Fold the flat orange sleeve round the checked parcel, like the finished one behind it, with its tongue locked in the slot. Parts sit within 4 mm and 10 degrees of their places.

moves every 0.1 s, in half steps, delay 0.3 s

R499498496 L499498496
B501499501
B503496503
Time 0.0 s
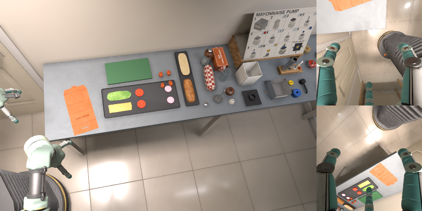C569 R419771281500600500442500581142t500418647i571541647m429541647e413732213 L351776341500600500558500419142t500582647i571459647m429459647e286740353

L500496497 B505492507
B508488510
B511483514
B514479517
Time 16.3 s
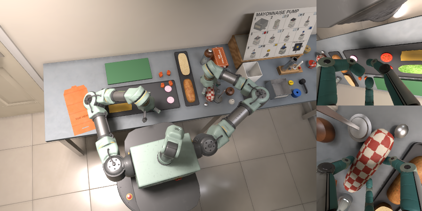C569 R607837404520598500402520499072t500451647i536520647m464521646e650772360 L517814359526596513415529456009t500500647i516490608m483491608e444797358

Ri496497500m504497500
Ri496497500m504497500
Ri496497500m501499500
Rt500505500i496498499m504498499
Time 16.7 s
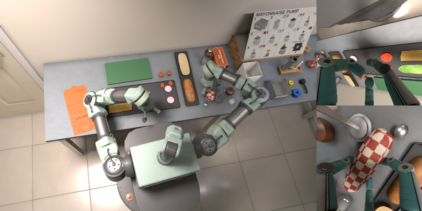C569 R607837404520598500402520499066t500450646i532519647m468519647e650772360 L517814359526596513415529456009t500500647i516490608m483491608e444797358

Rt500510499i492495497m508495497
Rt500514498i489493495m513492495
Ri490493496m511492496
Rt500515498i492492497m509491497
Ri494491498m505492498
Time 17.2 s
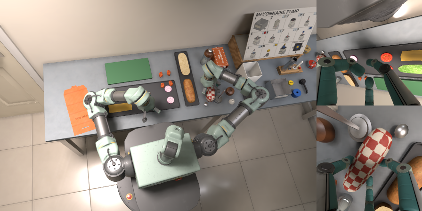C569 R607837404520598500402520499058t500452646i526517645m473517645e651772360 L517814359526596513415529456009t500500647i516490608m483491608e444797358

Rt500513498i496491498m504491498
hold
R497494497
R492474494500498500500i497490498m503490498
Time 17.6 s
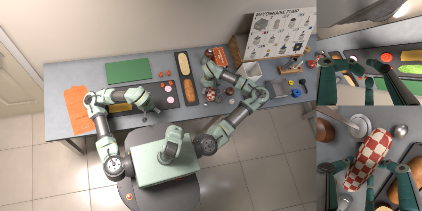C569 R607837404520598500402520499054t500452646i523516645m477516645e651772360 L517814359526596513415529456009t500500647i516490608m483491608e444797358

R486448490500494500500
R477422487502488499500
R469410483501482497500t500514498i498490498m502490498e487452504
R461420479499472498500e482452508
R458438476499464498500
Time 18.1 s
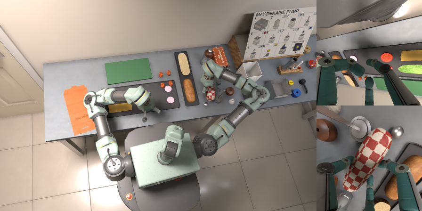C569 R606831403520598501402520496054t500452646i523516645m477516645e650769360 L517814359526596513415529456009t500500647i516490608m483491608e444797358

R456456475500460500500i499490498m501490498
R453464473500458500500
R451472472500458500500
R449478473500458500500
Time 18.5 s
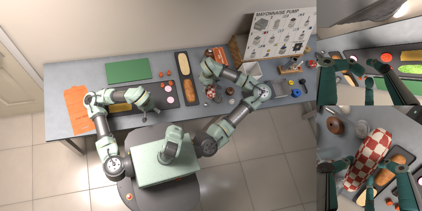C569 R600820400520598504404521480054t500452646i523516645m476516645e648763361 L517814359526596513415529456009t500500647i516490608m483491608e444797358

R448486471500458500500
R448490471500456500500
R448496471500456500500
R446496472500458500500
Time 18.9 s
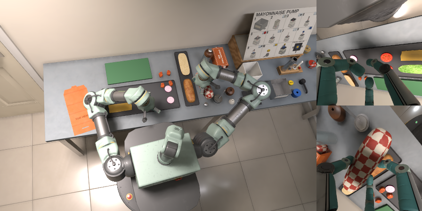C569 R590816395518598510414521454054t500452646i523515645m476516645e645759363 L517814359526596513415529456009t500500647i516490608m483491608e444797358

R446496472500458500500
R446496470500458500500
R447496469500456500500
R447496469500458500500e469484521
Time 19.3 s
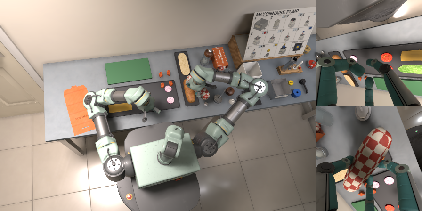C569 R581816390515598514429521433054t500452646i523515645m476516645e640757367 L517814359526596513415529456009t500500647i516490608m483491608e445797358

R446496472500458500500
R446496472500458500500
R446496472500458500500
R448496471500458500500
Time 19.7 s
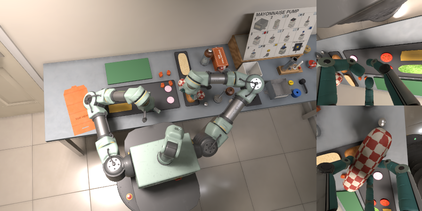C569 R572816385511598518448521417054t500452646i524515645m476516645e635754370 L517814359526596513415529456009t500500647i516490608m483491608e445797358

R456496475500462500500
R463496479500470500500
R477496487501482502500
hold
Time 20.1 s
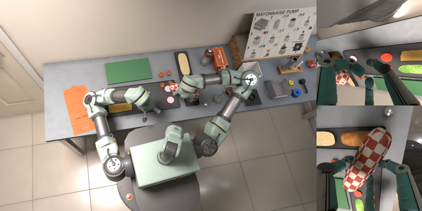C569 R563816381507598520471521407054t500452646i524515645m476516645e629752374 L517814359526596513415529456009t500500647i516490608m483491608e445797358

R496496495
hold
R499496496500500500500
B500501501
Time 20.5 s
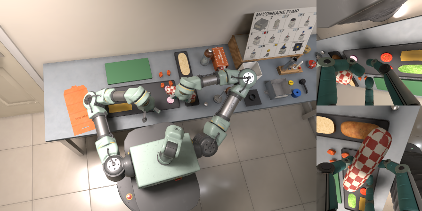C569 R560816380504598520478521405054t500452646i524515645m476516645e627752375 L517814359526596513415529456009t500500647i516490608m483491608e445797358

B500509509
B500524524
B500539540
B500549551
B499553555
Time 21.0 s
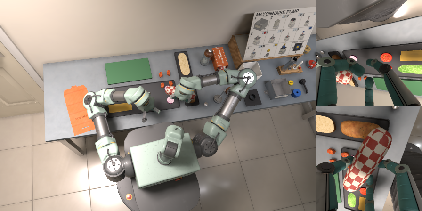C569 R557816380503598520480520404054t500452646i524515645m476516645e619752377 L514814359525596513416528455009t500500647i516490608m483491608e438797354

B499551552
R512496498 B500541542
L514496500 B500525527
B500510512
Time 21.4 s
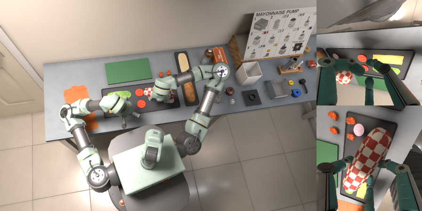C569 R519816375501598521495521402054t500452646i524515645m476516645e582752383 L479814348524595517424530442009t500500647i516490608m483491608e406797331

B503509511
L508498503500500502500 B507520522
B511535538
B514547550
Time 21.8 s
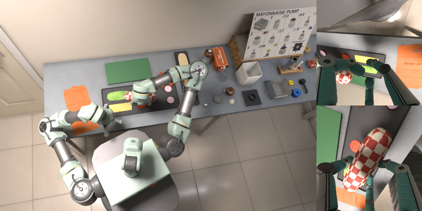C569 R504816372499598521502521402054t500452646i524515645m476516645e569752384 L466814342523596519428530437009t500500647i516490608m483491608e396797323

B516556558
B516559561
B515558560
B514553556
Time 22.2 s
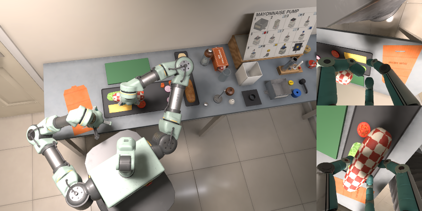C569 R475816368497598520513521403054t500452646i524515645m476516645e531752388 L441814334520596522436529429009t500500647i516490608m483491608e369797302

B512544548
B510533537
B506521522
hold
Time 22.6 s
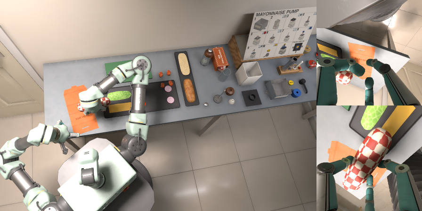C569 R434816355493598520530521407054t500452646i524515645m476516645e490752385 L406814315516596525449529419009t500500647i516490608m483491608e344796275

hold
hold
hold
hold
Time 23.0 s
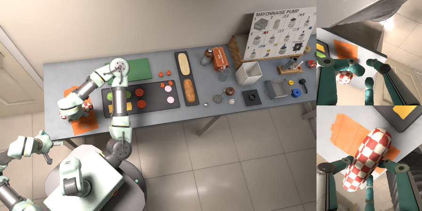C569 R421816349493598519535521409054t500452646i524515645m476516645e480752383 L396814308515595526454530416009t500500647i516490608m483491608e338796268

hold
hold
hold
hold
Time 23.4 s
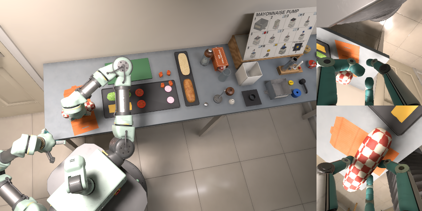C569 R422816350492598519535521409054t500452646i524515645m476516645e479752383 L397814309514596526454529416009t500500647i516490608m483491608e338797267

hold
hold
hold
R499532498
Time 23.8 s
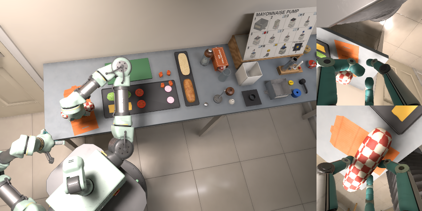C569 R422816350492598519535521409054t500452646i524515645m476516645e480752383 L397814309514596526454529416009t500500647i516490608m483491608e338797267

R498568499
R498596499
R498596499
R499566498
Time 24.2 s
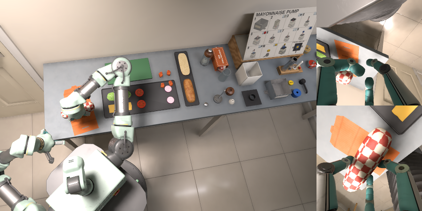C569 R422819350492598519535521409054t500452646i524515645m476516645e479755384 L397814309514596526454529416009t500500647i516490608m483491608e338797267

R499530496502498501500
R499504496
hold
hold
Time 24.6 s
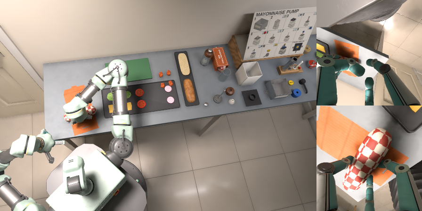C569 R421834350492598519535520409054t500452646i524515645m476516645e475764386 L397814309514596525454529416009t500500647i516490608m483491608e338797267

R503502497500502500500
R505508495
R506510493
R504508495
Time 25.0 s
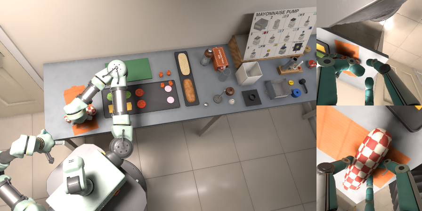C569 R421834350492598520536521409054t500452646i524515645m476516645e475764386 L397814309514596526454529416009t500500647i516490608m483491608e338797267

hold
hold
hold
R501498496i499492499m501492499
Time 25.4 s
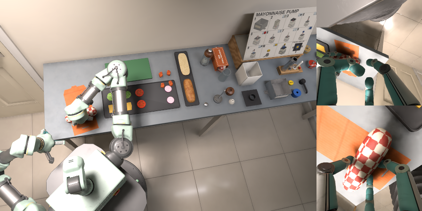C569 R422837350492598519535521409054t500452646i524515645m476516645e475765386 L397814309514596526454529416009t500500647i516490608m483491608e338797267

Rt500507501i505496502m495496502
Rt500492504i516506505m484505505
Rt500478503i534516505m466516505
R501498498t500470499i536521501m463521501
Rt500478498i532520496m472518497
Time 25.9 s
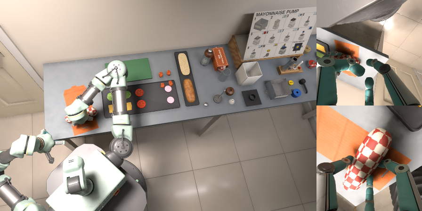C569 R422837350492598520535521409061t500449648i528516648m472516647e475765386 L397814309514596526454529416009t500500647i516490608m483491608e338797267

Rt500489497m481512495
Rt500495499
Rt500496498
hold
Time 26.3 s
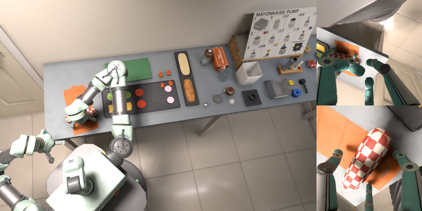C569 R422837350492598520535521409139t500421648i568539648m434538648e475765386 L397814309514596526454529416009t500500647i516490608m483491608e338797267

R501496498t500505500i497498500m504498500 L502498499
R501484498t500515500i490494500m511494500 L508504502
R501468498 L513512506
R501448496t500510499i491495499m509495499 L522520512
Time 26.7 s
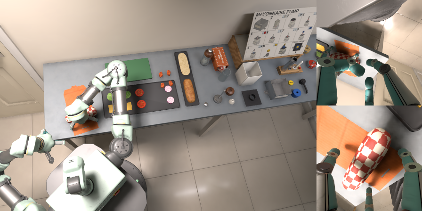C569 R422837350492598520535521409142t500419646i570540647m430540647e475765386 L397814309514596526454529416009t500500647i516490608m483491608e338797267

R499436496t500505500i491495500m509495500 L527526516
R499438496t500504500i491495500m510494500e509458490 L530530519
R498448499t500504500i490494500m511494500 L531532517
R493466509t500506500i491495500m510494500 L530530519
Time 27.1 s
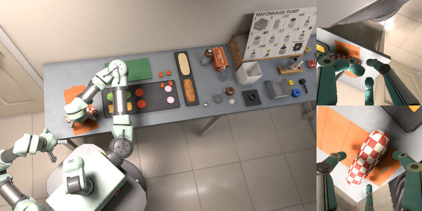C569 R422830350492598520535521409116t500434646i557533647m443533647e477761385 L400817311514596526454529416009t500500647i516490608m483491608e340799270

R486484519t500507500i490495500m510494500 L530530519
R477494531t500508500i490494500m510494498 L530530519
R470498540t500509500i490494497m510494495 L530530519
R467500543t500509500i490494492m510494491 L532530519
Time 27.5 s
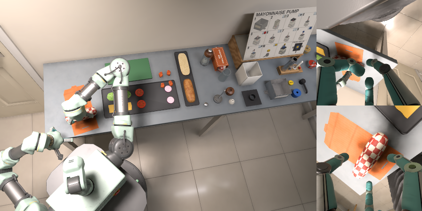C569 R421823351492598520535521409093t500441647i546527647m455526647e478756384 L405823315514596525454529416009t500500647i516490608m483491608e344803273

R467500545t500509500i490494488m510494488 L530530519
R469500545t500511495i495497493m504498494 L532530519
R469502545t500512491i496498494m503498495 L530532519
R469504545498500499500t500512489i497499496 L531532517
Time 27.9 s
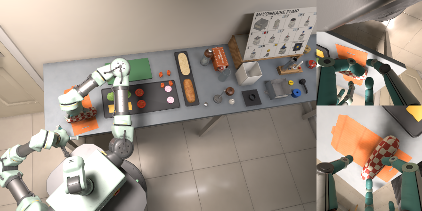C569 R416823359492598519535521409065t500452647i532519640m469518638e478757385 L411829319514596525454529416009t500500647i516490608m483491608e349807277

R469508545496500499500t500509494i497498498m503499498 L529532516
R469512545493500496500t500504501i495497497m506497497 L525534515
R471514546489500495500t500499500i500500499m500500499 L520534512
R471518546485500494500t500500496 L513534506
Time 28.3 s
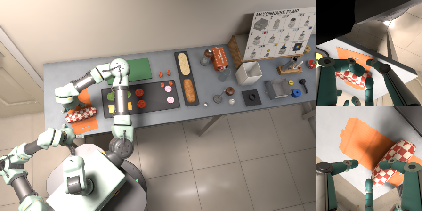C569 R410825367493598518535519408049t500467636i528516633m472516633e478759385 L416835322514596525454529416009t500500647i516490608m483491608e353811279

R473520546483500495500t500500496m497502501 L508528502
R473522545483500495500 L504518499
R473522545483500493500
R473522545485500494500t500501499
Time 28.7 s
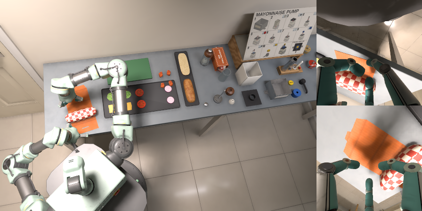C569 R405828375497599510536510407048t500468634i527516632m473515632e475762385 L419841324514596525454529416009t500500647i516490608m483491608e356815279

R473522545485500494500
R473522545485500496500
R473522545483500495500
R477518539485500496500
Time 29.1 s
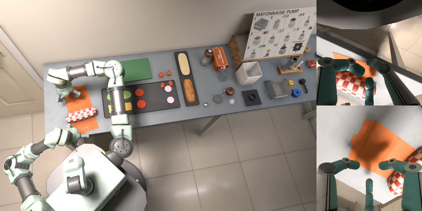C569 R400833383501600499536499407048t500468633i528516632m472516632e470765386 L419842324514596526454529416009t500500647i516490608m483491608e356816279

R481516530489500495500
R489516518 Lt500500499
R496520507
R500526500500500500500
